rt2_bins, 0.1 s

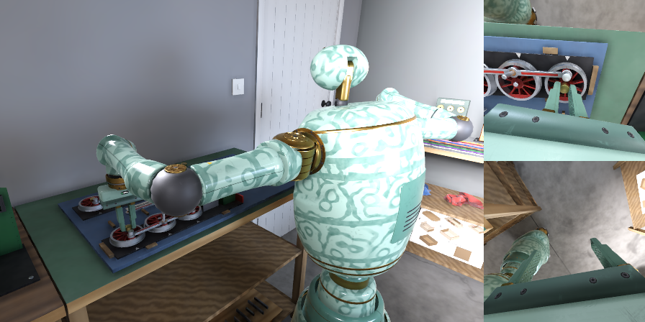R 169 -530 132, 2 -2 -100, -27 -96 1, 98. L 400 542 67, -1 -1 -100, 17 99 -1, 17. Base. Camera -324 817 508, 67 -66 -33, -70 -72 1

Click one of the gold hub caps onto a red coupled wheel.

0 128 128 128 128 128 128 29 129 129 128 128 127 128 255 128 128 128
